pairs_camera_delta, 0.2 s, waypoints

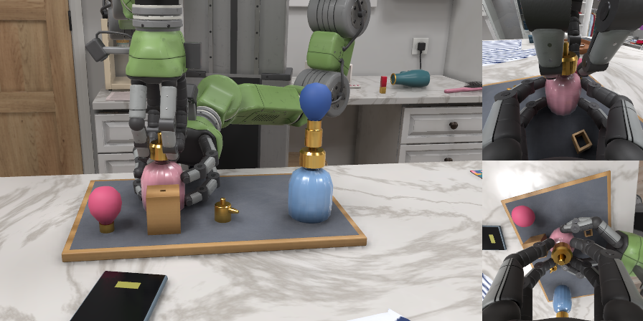R -104 -19 682, -2 95 32, 7 -31 95, 23, tips 18 -19 147, 18 19 147, -18 20 146, -18 -20 147. L -102 32 706, -23 53 -81, -97 -9 22, 49, tips 18 33 146, 18 -32 146, -18 -32 146, -18 33 146. Base. Camera 297, 1 -95 -31

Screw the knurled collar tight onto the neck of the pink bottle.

R: position x=+0 y=+1 z=+0 rotation rx=+0.4 ry=-24.7 rz=-8.1 grip=+1 index index_x=+0 index_y=+0 index_z=+0 middle middle_x=+0 middle_y=+0 middle_z=+0 ring ring_x=+0 ring_y=+0 ring_z=+0 | L: position x=+0 y=+1 z=+0 rotation rx=+0.0 ry=+0.0 rz=-0.1 grip=-15 thumb thumb_x=+0 thumb_y=-22 thumb_z=-6 index index_x=+2 index_y=+33 index_z=-12 middle middle_x=+2 middle_y=+33 middle_z=-12 ring ring_x=+2 ring_y=-33 ring_z=-11 | base forward=+0 left=+0 turn_left=+0.0
